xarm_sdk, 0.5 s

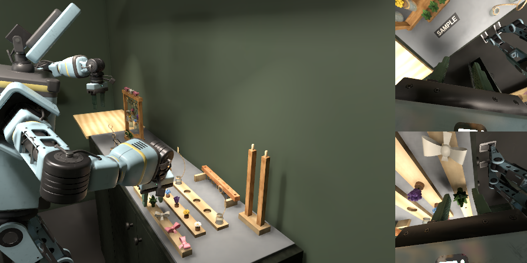R 357 -367 53, 0 34 -94, -100 0 0, 46. L 348 362 235, -1 -1 -100, -76 -65 2, 51. Base. Camera 45 -1235 602, 46 83 -31, 87 -49 1
right.set_servo_cartesian([356.6, -367.2, 52.6, 180.0, 20.0, -89.9])
right.set_gripper_position(357)
left.set_servo_cartesian([348.1, 361.8, 234.6, 178.9, -0.1, -49.7])
left.set_gripper_position(390)
base.move(0.0, 0.0, 0.0)

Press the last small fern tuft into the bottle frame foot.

right.set_servo_cartesian([356.5, -367.1, 52.6, 180.1, 20.0, -89.9])
right.set_gripper_position(8)
left.set_servo_cartesian([348.0, 361.8, 234.6, 179.0, -0.2, -49.7])
